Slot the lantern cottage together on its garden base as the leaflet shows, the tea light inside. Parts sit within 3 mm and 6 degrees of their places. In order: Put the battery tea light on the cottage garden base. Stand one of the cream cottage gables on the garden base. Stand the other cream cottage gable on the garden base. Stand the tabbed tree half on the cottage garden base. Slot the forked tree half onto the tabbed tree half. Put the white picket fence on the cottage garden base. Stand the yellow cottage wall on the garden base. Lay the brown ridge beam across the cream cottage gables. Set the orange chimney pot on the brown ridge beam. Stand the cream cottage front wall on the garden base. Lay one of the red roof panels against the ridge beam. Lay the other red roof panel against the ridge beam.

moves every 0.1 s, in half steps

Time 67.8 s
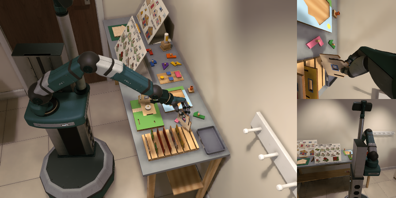C549 R550782462545575452573499568000t516540624i521554625m505554625e434692464

B573503538
R500500502 B575503539
B577503539
B577503539
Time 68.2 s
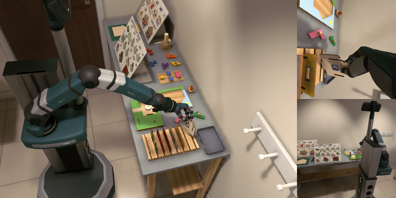C549 R554782453550575457565499576000t516540624i521554625m505554625e438692441

B578503540
B578503539
B578503539
B578503540
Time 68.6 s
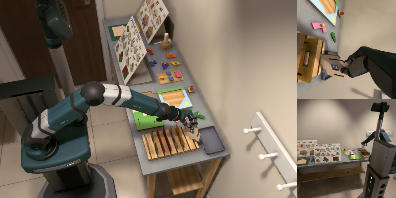C549 R559782443555575464556499583000t516540624i521554625m505554625e445692417

B576503539
B575503538
B573503537
B571503536
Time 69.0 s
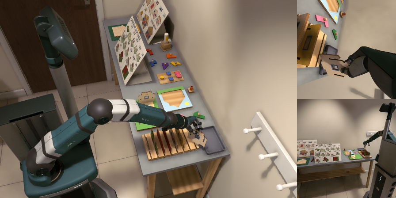C549 R565782434559575470546499589000t516540624i521554625m505554625e455692396

B567502534
B565502532
B562502531
B559502530
